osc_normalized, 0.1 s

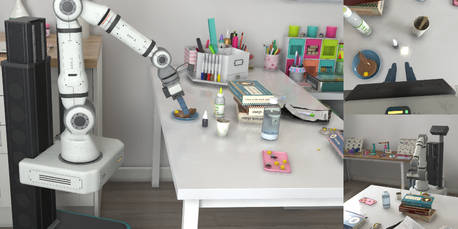R 417 165 75, 42 18 -89, 38 -93 -1, 23. Base. Camera 827 -1571 662, -24 91 -32, 96 27 4

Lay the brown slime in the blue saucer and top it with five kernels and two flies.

[0.071, -0.127, 0.001, 0.004, -0.007, -0.023, 0.58, 0.000, 0.000, 0.000]
